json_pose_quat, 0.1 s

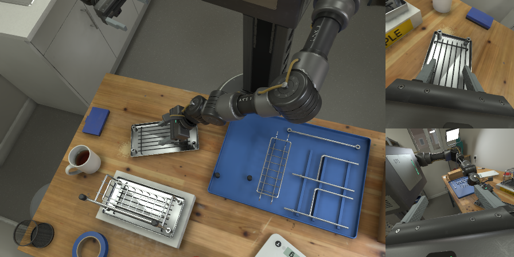R 343 -292 307, 4 100 -7, 100 -4 -3, 110. L 591 -97 46, 43 -64 -64, -83 -56 0, 63. Camera 844 344 1028, -29 -32 -90, -50 86 -15
{"right": {"position": [0.343, -0.292, 0.307], "rotation": [0.480, -0.536, -0.498, -0.484], "gripper": 0.110}, "left": {"position": [0.591, -0.097, 0.046], "rotation": [0.198, 0.800, -0.426, 0.373], "gripper": 0.063}}

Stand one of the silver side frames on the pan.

{"left": {"position": [0.592, -0.096, 0.059], "rotation": [0.197, 0.800, -0.427, 0.373], "gripper": 0.102}}
